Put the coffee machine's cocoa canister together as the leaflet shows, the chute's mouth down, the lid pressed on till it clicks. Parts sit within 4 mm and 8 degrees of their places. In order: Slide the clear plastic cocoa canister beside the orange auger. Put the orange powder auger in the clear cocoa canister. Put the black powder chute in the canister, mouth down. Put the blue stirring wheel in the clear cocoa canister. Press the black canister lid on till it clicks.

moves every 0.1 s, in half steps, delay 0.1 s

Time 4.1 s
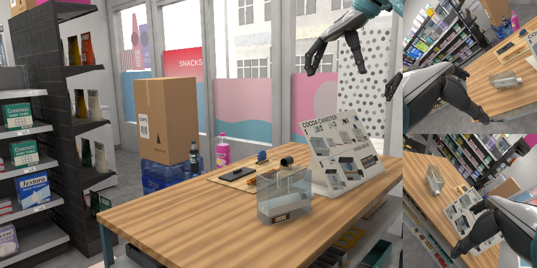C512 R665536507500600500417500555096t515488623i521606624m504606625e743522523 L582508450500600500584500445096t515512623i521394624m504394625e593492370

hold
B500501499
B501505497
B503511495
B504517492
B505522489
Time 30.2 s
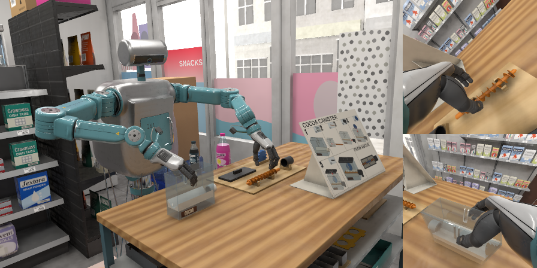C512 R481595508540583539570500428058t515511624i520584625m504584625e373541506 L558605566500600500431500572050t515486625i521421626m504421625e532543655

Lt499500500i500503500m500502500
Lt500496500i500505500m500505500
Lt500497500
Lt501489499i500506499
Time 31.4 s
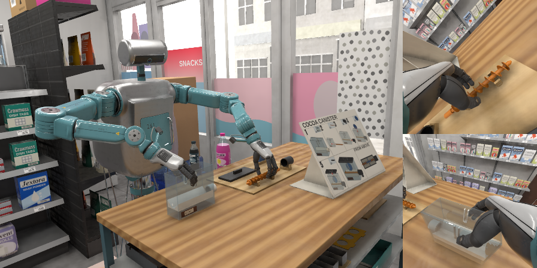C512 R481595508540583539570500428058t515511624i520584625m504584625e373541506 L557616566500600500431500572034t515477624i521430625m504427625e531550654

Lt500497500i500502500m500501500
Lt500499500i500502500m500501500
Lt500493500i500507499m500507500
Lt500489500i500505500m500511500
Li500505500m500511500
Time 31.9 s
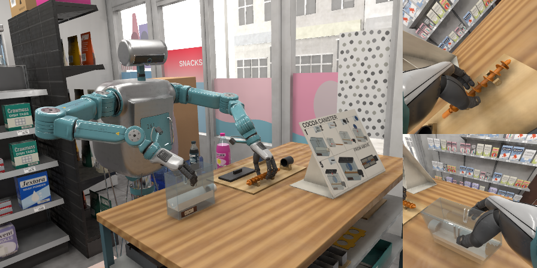C512 R481595508540583539570500428058t515511624i520584625m504584625e373541506 L557616566500600500431500572028t515474624i521433625m504431625e530550654

Lt500500499i500501500m500498500
Lt500496498i500504499m500498499
L500498502t501494497i499505498m500499498
L498478500t501492498i499507498m500503499
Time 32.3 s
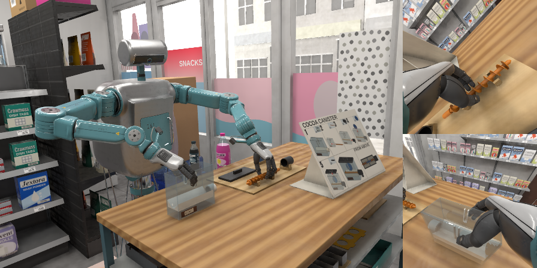C512 R481595508540583539570500428058t515511624i520584625m504584625e373541506 L557616566500600500431500572022t515471624i521435626m504433625e531550654

L491458496
L466464486e501478496
L436482474e495486481
L416498465e488496468
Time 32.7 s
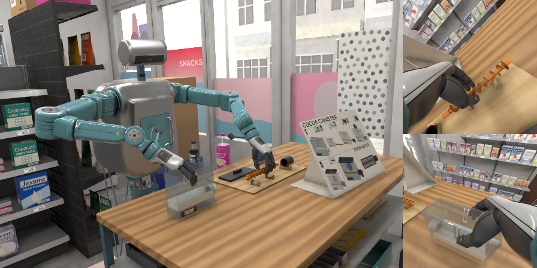C512 R481595508540583539570500428058t515511624i520584625m504584625e373541506 L553610564500600500431500572021t515471624i521436625m504435625e531546653

L409506462
L411506464
L420506468
L442508471
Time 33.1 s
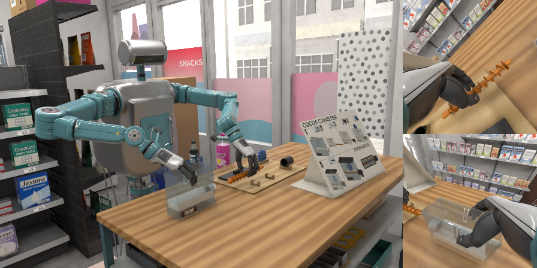C512 R481595508540583539570500428058t515511624i520584625m504584625e373541506 L536610557500600500431500572021t515471624i521436625m504435625e528547646

L463508476
L482506486
hold
hold
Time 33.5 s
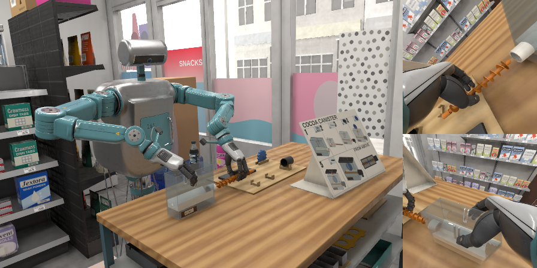C512 R481595508540583539570500428058t515511624i520584625m504584625e373541506 L527612552500600500431500572021t515471624i521436625m504435625e524549641

hold
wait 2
L495500497
L492500494
L492500492
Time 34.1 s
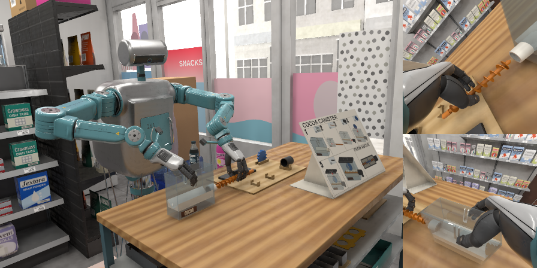C512 R481595508540583539570500428058t515511624i520584625m504584625e373541506 L526612551500600500431500572021t515471624i521436625m504435625e524549640

L492502492
L492502492498500500500
L492500492e496494493
L492500494
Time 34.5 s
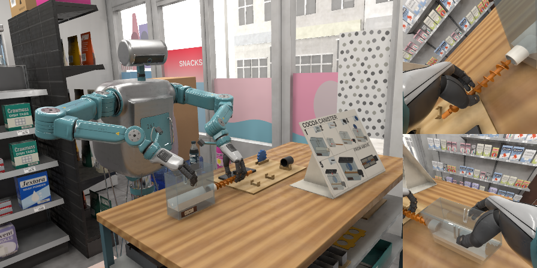C512 R481595508540583539570500428058t515511624i521584625m504584625e373541506 L525612550500600500431500572021t515471624i521436625m504435625e523550639

L492500492
L490500492
L490498492
L492500494
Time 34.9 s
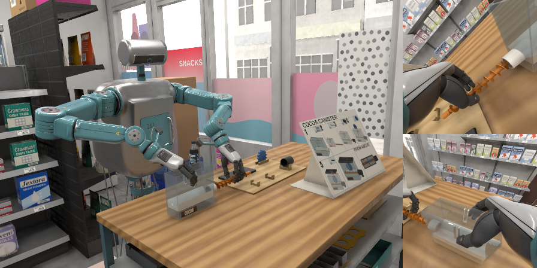C512 R481595508540583539570500428058t515511624i521584625m504584625e373541506 L523612548500600499431500572021t515471624i521436625m504435625e522549637

L492500492
L492500492
L492500494
hold
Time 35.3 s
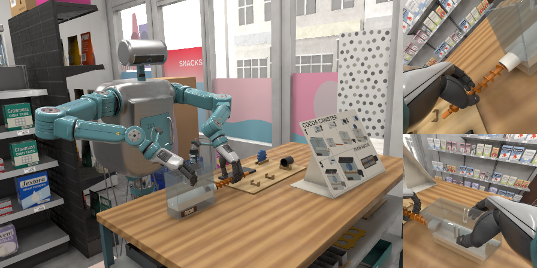C512 R481595508540583539570500428058t515511624i521584625m504584625e373541506 L521612546500600499431500572021t515471624i521436625m504435625e520549635

hold
L489500490
L478500478
L468498471
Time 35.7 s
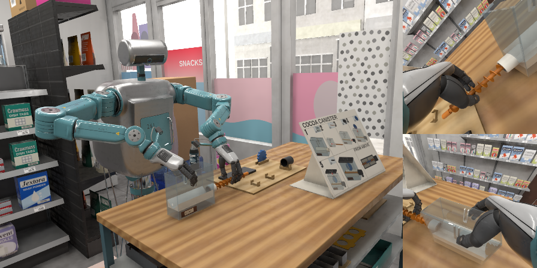C512 R481595508540583539570500428058t515511624i520584625m504584625e373541506 L520612545500600499431500572021t515471624i521436625m504435625e520549634

L465498467t500493499i500506499e468520471
L463500466e464530470
L463502466e462526470
L468500471e467514473
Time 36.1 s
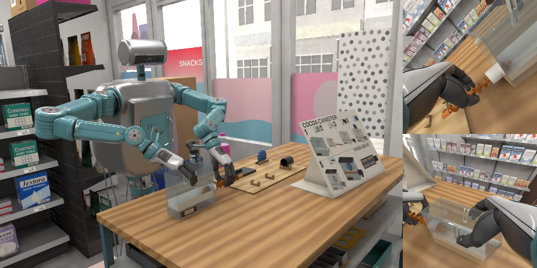C512 R481595508540583539570500428058t515511624i521584625m504584625e373541506 L513612539500600499431500572021t515471624i521436626m504435625e513553628

L476500475t500494499i500504499
L487500487t500498500i500501500m500501500
L495500495t500501500i500499500m500499500
Lt500501500i500499500m500498500
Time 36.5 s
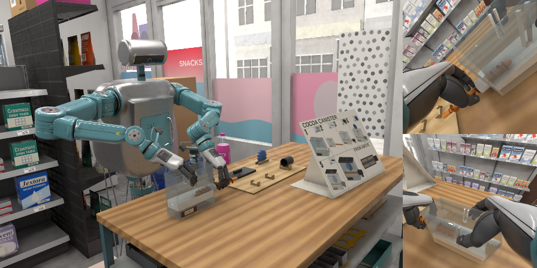C512 R481595508540583539570500428058t515511624i521584625m504584625e373541506 L507612533500600500431500572021t515472625i521436626m504435625e507555623

Lt500502500i500498500m500498500
Lt500502500i500497500m500497500
Lt500505500i500493500m500494500
Lt500506500i500493500
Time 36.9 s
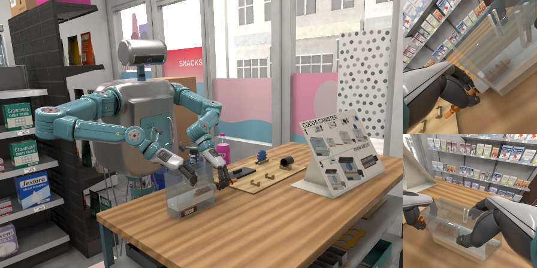C512 R481595508540583539570500428058t515511624i521584625m504584625e373541506 L507612533500600499431500572026t515474625i521433626m504432625e507555623

hold
hold
hold
Li500501500
L503500503
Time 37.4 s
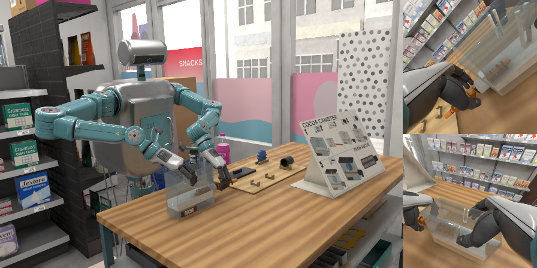C512 R481595508540583539570500428058t515511624i521584625m504584625e373541506 L507612533500600499431500572038t515479625i521426626m504427625e507555623

L516500517
L535500533
L555502551
L567504564
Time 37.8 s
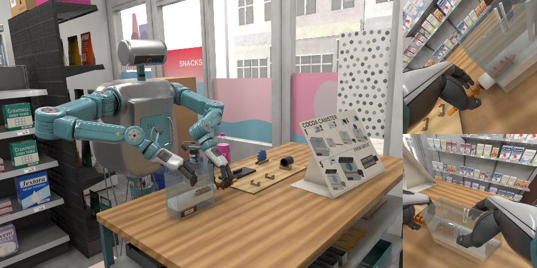C512 R481595508540583539570500428058t515511624i521584625m504584625e373541506 L511612537500600499431501572037t515480625i521427626m504427625e511555626

L572502569e558496571
L569502566e549494568
L559502556e539494559
L545502543
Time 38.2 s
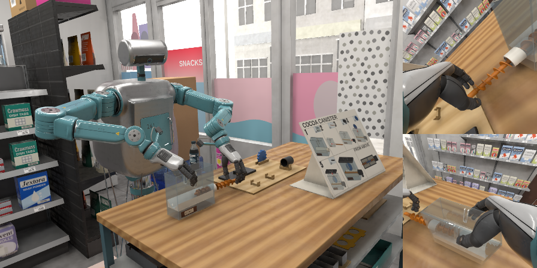C512 R481595508540583539570500428058t515511624i521584625m504584625e373541506 L527613552500600499431501572037t515480625i521427626m504427625e525555644

L524500523
L508500508
hold
Lt500496500i500505500m500503500
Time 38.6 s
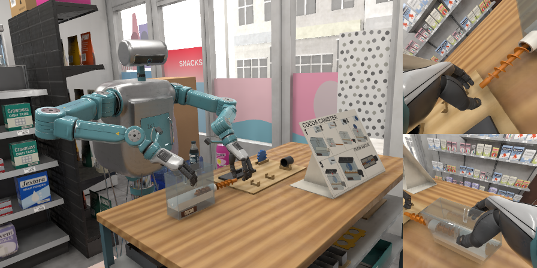C512 R481595508540583539570500428058t515511624i521584625m504584625e373541506 L532613557500600499431501572037t515480625i521427626m504427625e527555647

Lt500490500i500507500m500509500
Lt500494500i500507500m500511500
Lt500494500i500507500m500505500
Lt500498499i500503499
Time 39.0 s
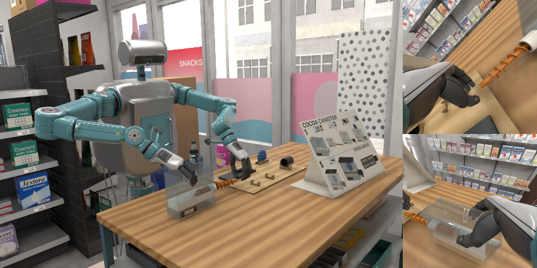C512 R481595508540583539570500428058t515511624i521584625m504584625e373541506 L532613557500600499431501572021t515472625i521435626m504437625e527555647

Lt501493498i500505498m500501499
Lt500499500i500502500m500501500
L497502507493500504500t500497500i500503500m500502500
L495502514487500507500t500495499i500505499m500502499
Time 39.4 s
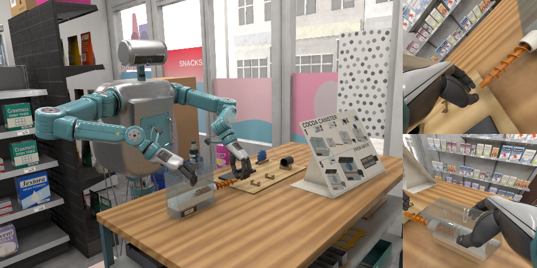C512 R481595508540583539570500428058t515511624i521584625m504584625e373541506 L531613557500600499431501572016t515469624i521439625m504437625e527555647

L492502518482500510500t500499500i500499500m500501500
L487502513482502510500
L482502500489502507500
L478500485
